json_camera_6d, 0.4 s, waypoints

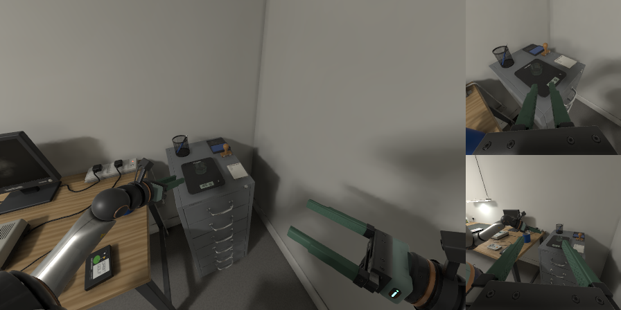R 135 119 310, -75 -33 57, 66 -33 68, 80. L -194 86 579, 31 -9 95, 93 22 -28, 24. Camera 567, 0 -80 -59
{"right": {"position": [0.135, 0.119, 0.310], "rotation": [0.041, -0.885, -0.464, 0.657, -0.326, 0.680], "gripper": 0.080}, "left": {"position": [-0.194, 0.086, 0.579], "rotation": [0.178, -0.972, -0.152, 0.934, 0.216, -0.284], "gripper": 0.024}}

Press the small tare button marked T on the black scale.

{"right": {"position": [0.135, 0.119, 0.310], "rotation": [0.041, -0.885, -0.464, 0.656, -0.326, 0.680], "gripper": 0.080}, "left": {"position": [-0.136, 0.083, 0.624], "rotation": [0.130, -0.991, -0.012, 0.974, 0.130, -0.186], "gripper": 0.000}}
